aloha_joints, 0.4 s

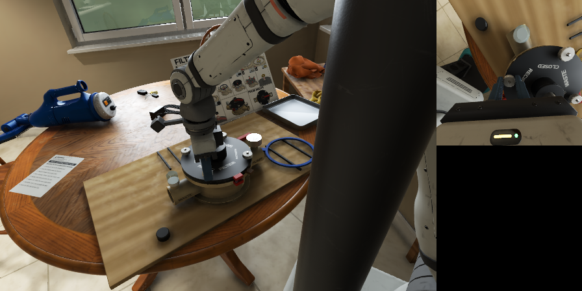R joints -81 16 110 0 54 -54, 133 462 131, 0 0 -100, 71 70 0, 26. Torso joints 355. Base. Camera -214 145 529, 64 51 -57, 56 -82 -10
[-1.412, 0.276, 1.918, 0.006, 0.947, -0.938, 0.23, 0.355, 0.000, 0.000, 0.000]

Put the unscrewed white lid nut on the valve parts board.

[-1.412, 0.273, 1.912, 0.005, 0.958, -1.395, 0.12, 0.355, 0.000, 0.000, 0.000]
